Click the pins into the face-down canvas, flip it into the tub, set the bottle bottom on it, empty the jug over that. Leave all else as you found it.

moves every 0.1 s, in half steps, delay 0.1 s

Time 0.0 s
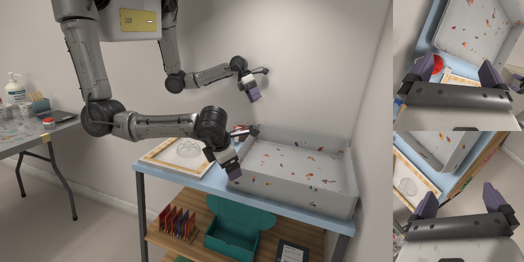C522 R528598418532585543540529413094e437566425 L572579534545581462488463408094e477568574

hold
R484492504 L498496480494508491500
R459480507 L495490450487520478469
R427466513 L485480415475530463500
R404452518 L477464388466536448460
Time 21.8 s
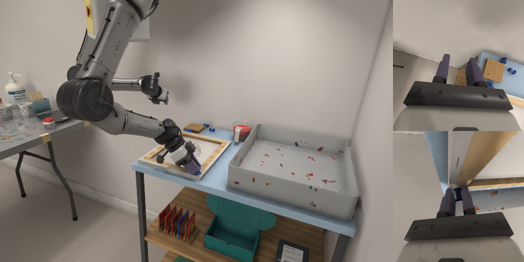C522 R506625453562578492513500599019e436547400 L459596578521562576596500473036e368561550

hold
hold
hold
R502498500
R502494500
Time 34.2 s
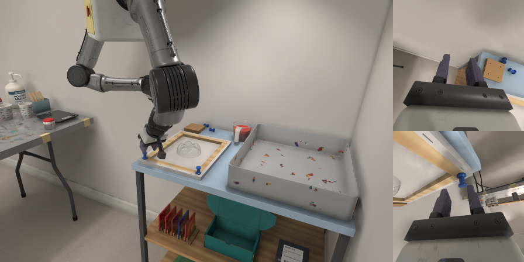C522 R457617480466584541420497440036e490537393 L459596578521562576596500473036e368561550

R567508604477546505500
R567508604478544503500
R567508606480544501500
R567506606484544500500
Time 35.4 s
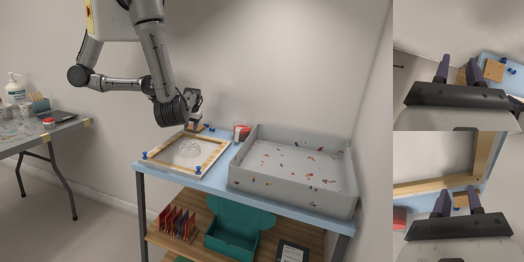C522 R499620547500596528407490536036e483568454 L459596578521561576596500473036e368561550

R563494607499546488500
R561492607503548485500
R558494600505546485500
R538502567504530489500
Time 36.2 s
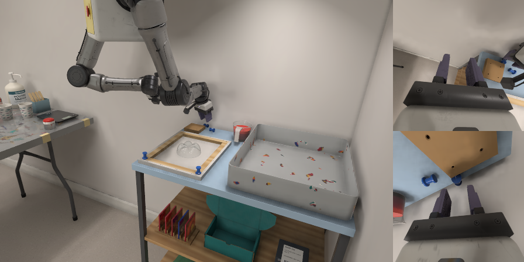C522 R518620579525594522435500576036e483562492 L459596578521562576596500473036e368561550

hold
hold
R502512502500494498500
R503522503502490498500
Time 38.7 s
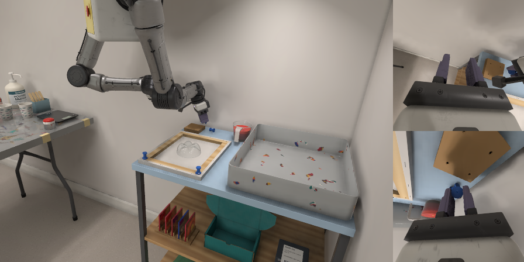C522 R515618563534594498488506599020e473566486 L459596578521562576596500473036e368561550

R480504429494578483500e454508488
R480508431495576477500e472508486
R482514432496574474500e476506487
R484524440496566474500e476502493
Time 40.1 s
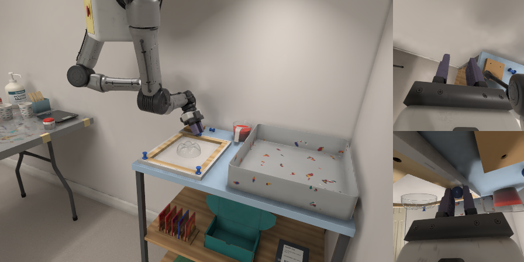C522 R508625540540582460570500571020e464568483 L459596578521562576596500473036e368561550

hold
hold
hold
R500500502502500502500
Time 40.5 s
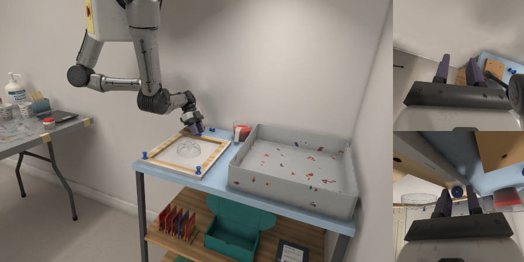C522 R508625540540582460570500571032e463568483 L459596578521562576596500473036e368561550

R500500502510500510500
R500502500521500520500
R500504498532500532500
R500506498540500542500
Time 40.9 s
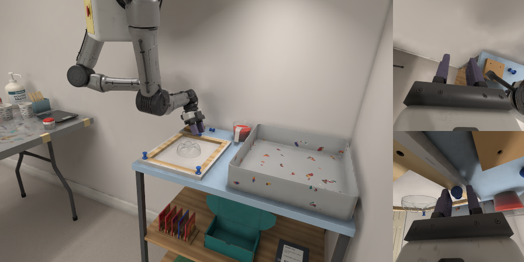C522 R508625540528592472571500571032e462569479 L459596578521562576596500473036e368561550

R502506500543500546500
R500506502545500545500e503506469
R498502502545500545500
R500496500545500545500
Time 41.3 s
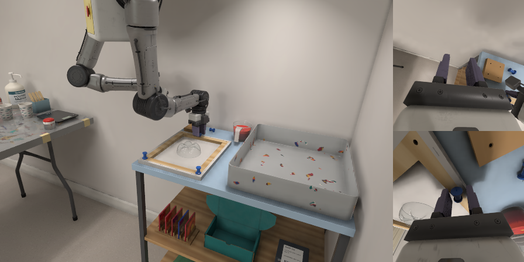C522 R508626540500600500570500571032e462570474 L459596578521562576596500473036e368561550

R498492500545500545500
R498492500545500545500
R500492500545500545500
R500490502545500545500
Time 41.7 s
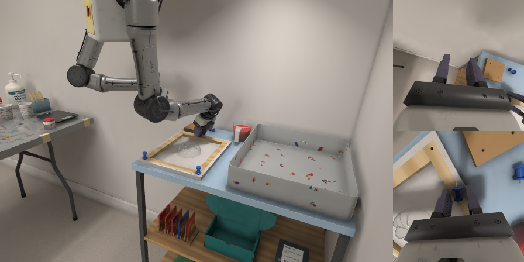C522 R508625540468589532570500571032e463570471 L459596578521562576596500473036e368561551

R500492502545500545500
R498494500543500544500
R500494500535500535500
R500496500524500523500
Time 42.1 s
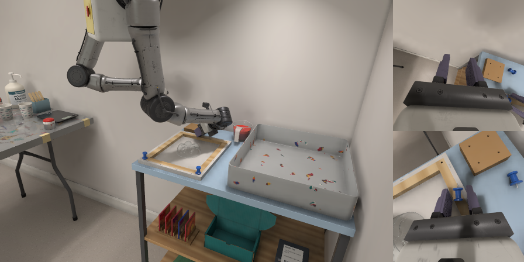C522 R508623540442558558570500571032e470570472 L459596578521562576596500473036e368561550

R500498502513500513500
R498500500506500507500
R500500500
hold
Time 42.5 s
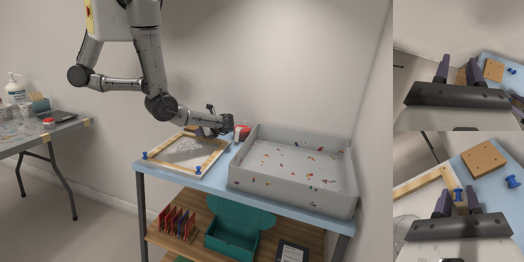C522 R508623540439550561571500571032e472570473 L459596578521562576596500473036e368561550

hold
R500502498500508500492
R499504496500516500468
R497504497500512500500
R498502498500506500500
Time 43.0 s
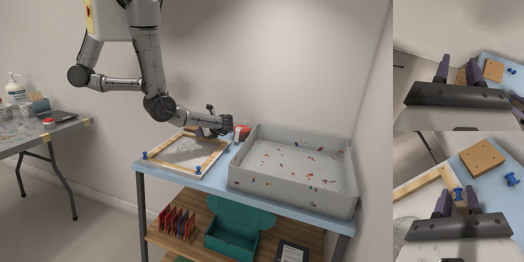C522 R508623540442550565574500567032e469570472 L459596578521562576596500473036e368561550

hold
hold
hold
hold
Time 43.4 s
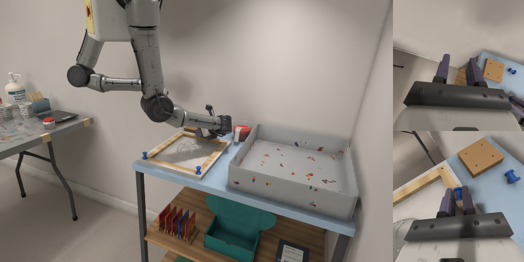C522 R508624540444550566576500565017e468570472 L459596578521562576596500473036e368561550

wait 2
R500486500
R500470500501498496500
R496460501509492477500
R493460504519484457500
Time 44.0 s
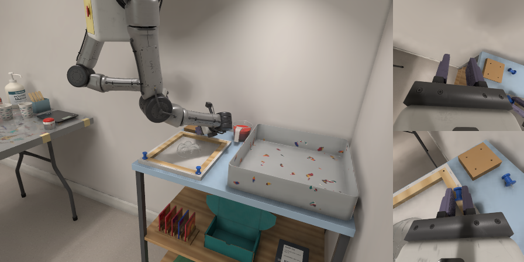C522 R508620540445551566575497566017e467570471 L459596578521562576596500473036e368561550

R487464505525474441500
R481470508527468430500
R477476509526466424500
R474482510522464425500
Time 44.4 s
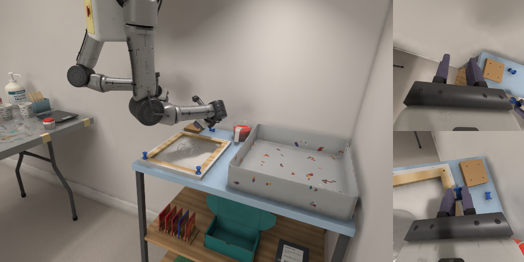C522 R505612541458562566550455574017e459571465 L459596578521562576596500473036e368561550

R472486511518460424500
R472490511516458425500
R470494511512456426500
R468498511508454426500
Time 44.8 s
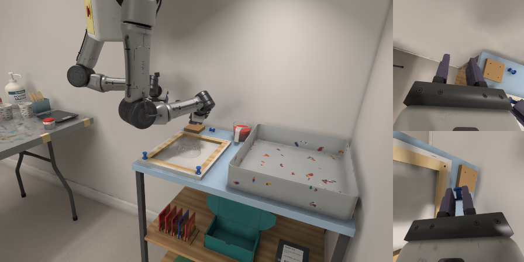C522 R499610543476572565494432573017e454571455 L459596578521562576596500473036e368561550

R470500513504452427500
R470504511500450428500
R470508511494450430500
R469510509490450430500
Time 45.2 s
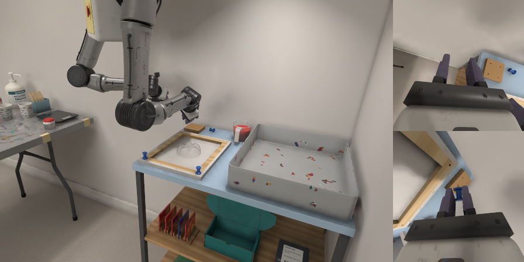C522 R492610546495579561436451559017e454570447 L459596578521562576596500473036e368561550

R472514511489448433500
R475520508486450438500
R483522506488466458500
R493520504493484479500
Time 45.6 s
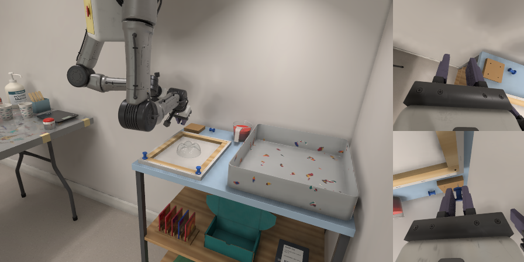C522 R486613548513583554405494532017e457570444 L459596578521562576596500473036e368561550

R498514500498494492500
R500506500
R500504500500500500500
hold
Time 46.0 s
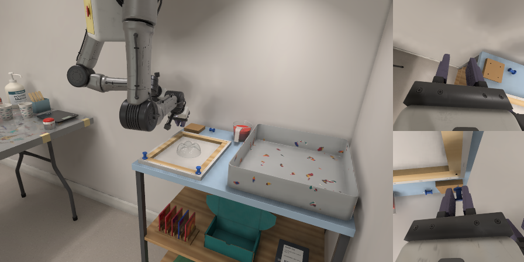C522 R486616548515583554404500527017e458570445 L459596578521562576596500473036e368561550

R500500500
hold
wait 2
R500504500
R500510500
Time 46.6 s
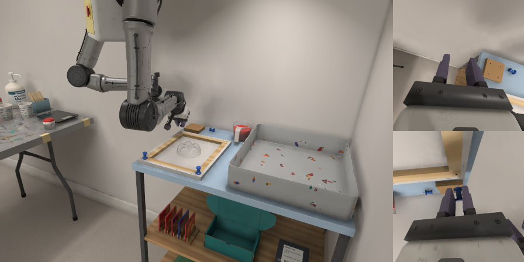C522 R486616548515583554404500527017e458570445 L459596578521562576596500473036e368561550

R500514500
R500516500
R500518498
R500516500
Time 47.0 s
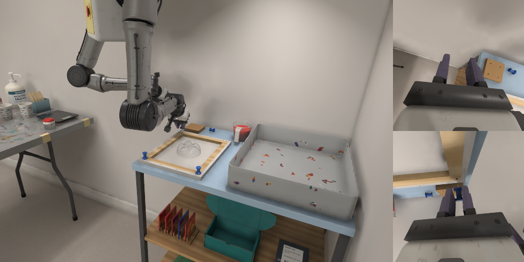C522 R486620548515583554404500527017e458570445 L459596578521562576596500473036e368561550

R500512500
R500510500
R500512498
R500514498
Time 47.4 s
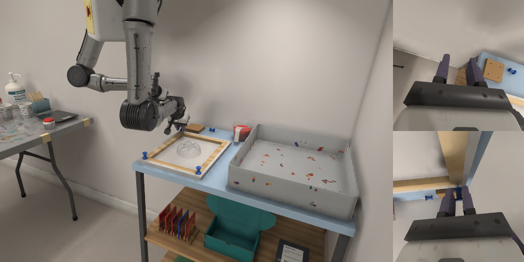C522 R486622548515583554404500527017e458570445 L459596578521562576596500473036e368561550

hold
R500506498
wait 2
R499510496
R499514496
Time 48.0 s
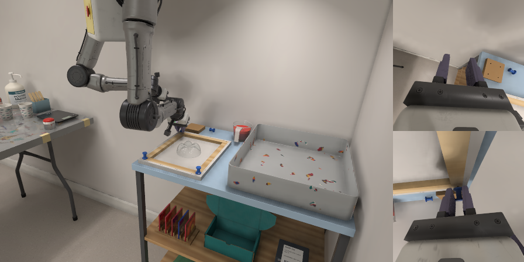C522 R486623548515583554404499527017e458570445 L459596578521562576596500473036e368561550

R499518494
R499522494
R499524494
R498524492
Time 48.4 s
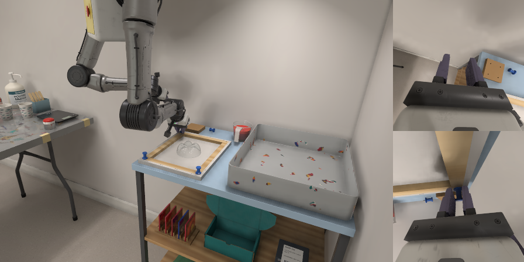C522 R486625548515582555404499527017e458570445 L459596578521561576596500473036e368561550

hold
R498524490
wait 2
R498518492
R499510496
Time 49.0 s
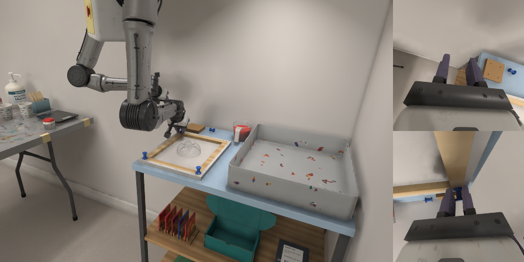C522 R486625548516581557404499527017e458570444 L459596578521561576596500473036e368561550

R500506498
R500502500494500501519
hold
hold
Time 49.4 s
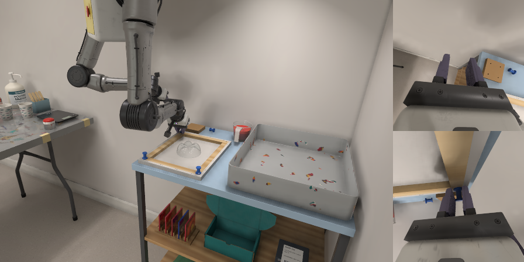C522 R486625548515583554404500527017e458570445 L459596578521561576596500473036e368561550

hold
hold
R502498500
hold
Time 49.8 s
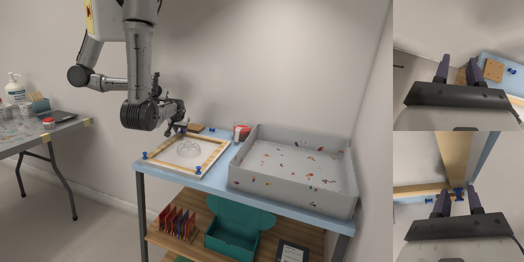C522 R486625548515583554404500527036e458570446 L459596578521562576596500473036e368561550

R500494500
R500488500
R500478500
R500472500
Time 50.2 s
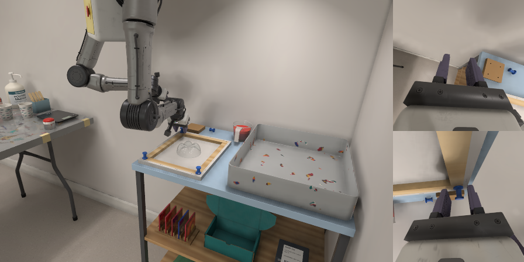C522 R486623548515583554404500527036e458570445 L459596578521562576596500473036e368561550

R500468500500498498500
R507466505495492497500
R535464519482472492500
R568462536470450484500
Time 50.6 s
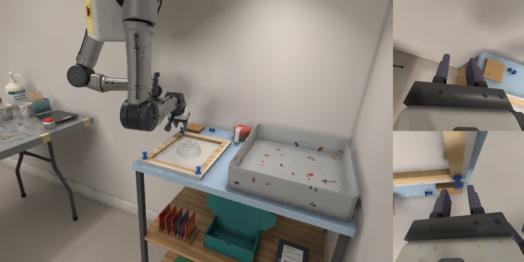C522 R486617548514584553403501525036e459570445 L459596578521562576596500473036e368561550

R589472547463434482500
R593488549460428485500
R593504549461426490500
R591514549464426496500
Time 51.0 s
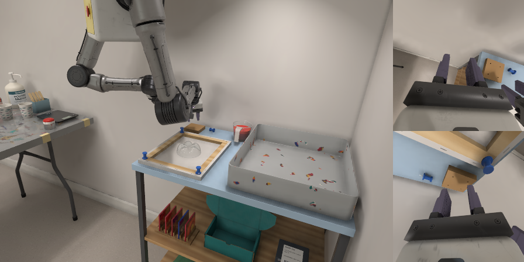C522 R503612557506594534403513480036e487567460 L459596578521561576596500473036e368561550

R584532544469426499500
R574544538472430502500
R549544524480450502500
R523534511490474502500
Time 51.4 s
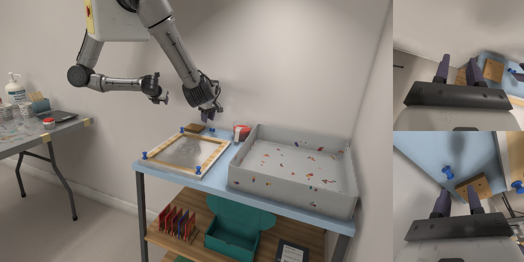C522 R521618566495599511428504431036e507556483 L459596578521561576596500473036e368561550

R504524499
R502512498
R502504500500500498500
hold
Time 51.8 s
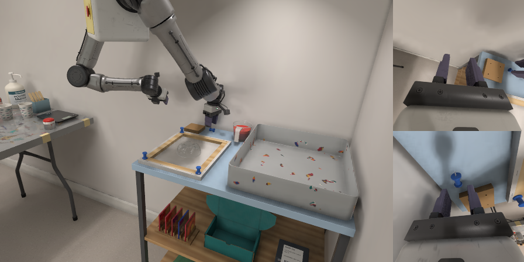C522 R524623567493600506436500423036e508553489 L459596578521561576596500473036e368561550

hold
hold
R500512500500498500500
R500524498
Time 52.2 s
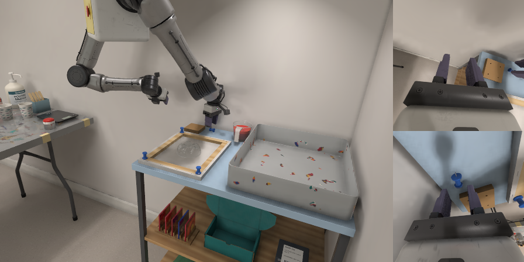C522 R524623567493600505436500423036e508553489 L459596578521562576596500473036e368561550

R498532498
R498536500500498500479
R500530500
R500518500
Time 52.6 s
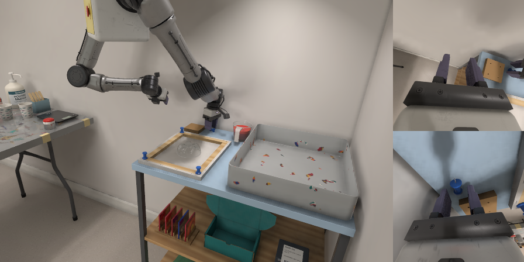C522 R524629567493600505437500422036e506553492 L459596578521562576596500473036e368561550

R500508500
hold
hold
R502500500500500500491
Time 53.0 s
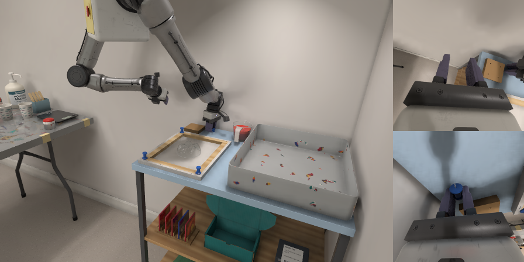C522 R524632567493600505438500422018e505553493 L459596578521562576596500473036e368561550

R502500500500500500491
R500500500500500500491
hold
hold
R500484498
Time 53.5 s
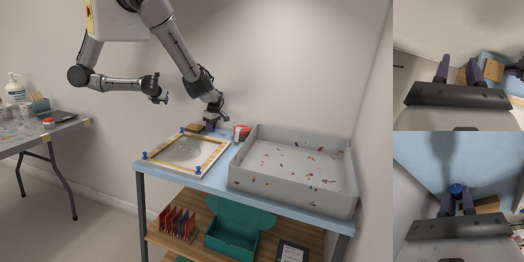C522 R524632567493600505438500422017e505553493 L459596578521562576596500473036e368561550

R498466492500496500500
R494450463500478500500
R487446427500460500500
R480464396500448500500
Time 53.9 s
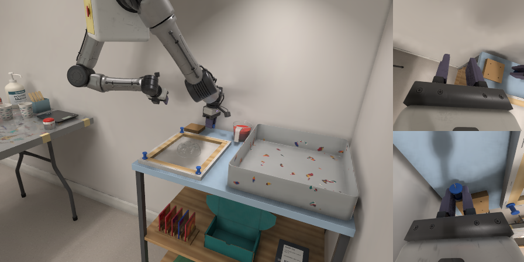C522 R522622560493600504450500414017e510554481 L459596578521562576596500473036e368561551

R476488385500442500500
R475518391498444502500
R481538406498450502500
R488536445500470502500
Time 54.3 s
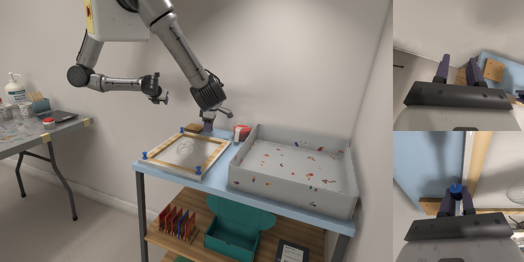C522 R518624538492600501487500401017e513555459 L459596578521562576596500473036e368561551

R496522481
R500510500500498500500
hold
hold
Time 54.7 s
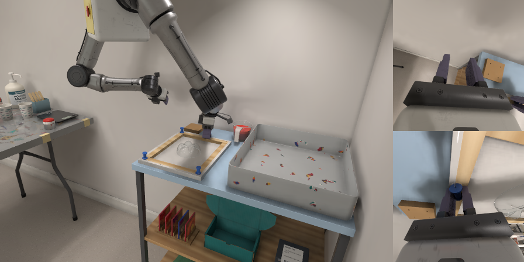C522 R517627535491600501492500400017e513555458 L459596578521561576596500473036e368561550

hold
R500500502500500500514
hold
R500500500
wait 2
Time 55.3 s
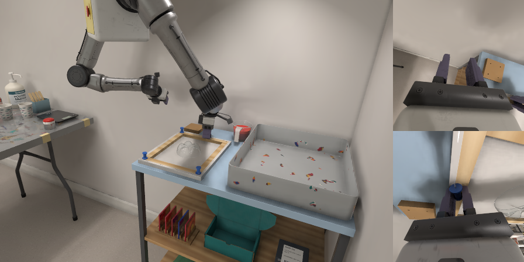C522 R517627535491600501492500400017e513555458 L459596578521562576596500473036e368561550

hold
R500500500500500498500
R502498500499500486500
R502496500498500472500
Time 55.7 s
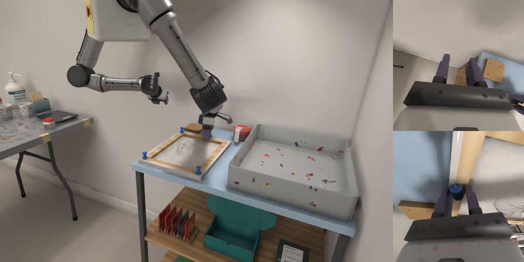C522 R517627535492600500492500400031e513555458 L459596578521562576596500473036e368561550

R502494500497500458500
R504492499496500446500
R504492501494500440500
R504492499494500438500
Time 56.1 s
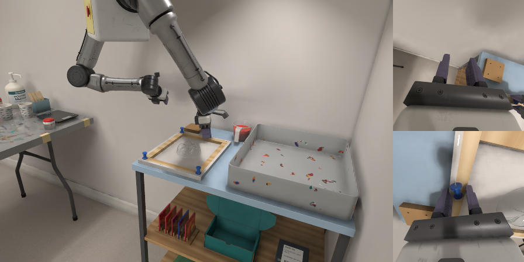C522 R518626535526597498492500400031e511557459 L459596578521562576596500473036e368561550

R504492499496500437500
R504490499496500439500
R506492501494500440500
R504494501495500442500
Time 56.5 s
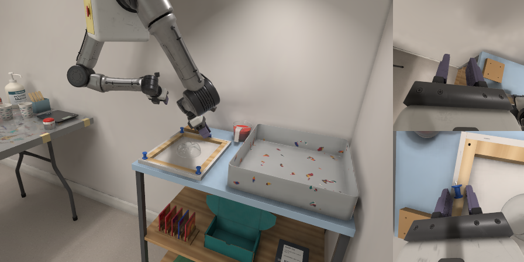C522 R519624535561579495492500400031e507559462 L459596578521562576596500473036e368561550

R502496500495500452500
R502498500496500466500
R502498502498500482500
R502500500500500492500
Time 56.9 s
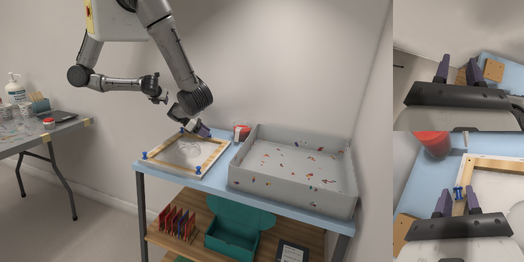C522 R519623535585552493492500400031e501561469 L459596578521562576596500473036e368561550

hold
hold
hold
R502502500500500500487
R502504500500500500469
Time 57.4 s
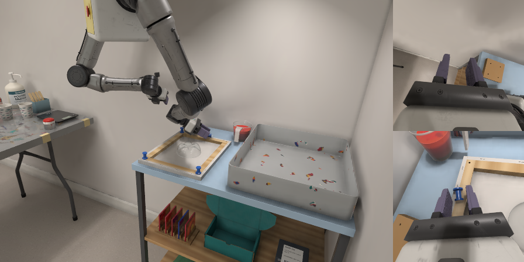C522 R519623535586550493492500400031e501561469 L459596578521562576596500473036e368561550

hold
hold
R500500500
hold
